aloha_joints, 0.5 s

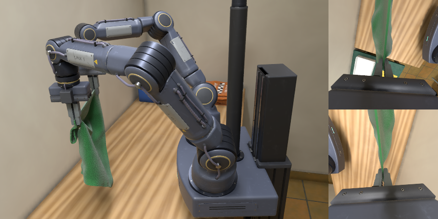R joints -1 30 33 74 -33 92 -56, 487 -123 411, 0 0 -100, 100 0 0, 3. L joints 0 29 34 75 -33 92 -56, 486 130 412, 1 0 -100, -100 0 -1, 5. Torso joints 575. Base. Camera 166 941 809, 5 -91 -41, -100 -3 -5
[0.005, 0.504, 0.596, 1.303, -0.574, 1.604, -0.981, 0.04, -0.020, 0.518, 0.580, 1.287, -0.569, 1.612, -0.969, 0.03, 0.575, 0.000, 0.000, 0.000]

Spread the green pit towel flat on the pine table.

[0.006, 0.502, 0.596, 1.303, -0.574, 1.608, -0.982, 0.04, -0.019, 0.516, 0.581, 1.287, -0.571, 1.614, -0.977, 0.05, 0.575, 0.000, 0.000, 0.000]
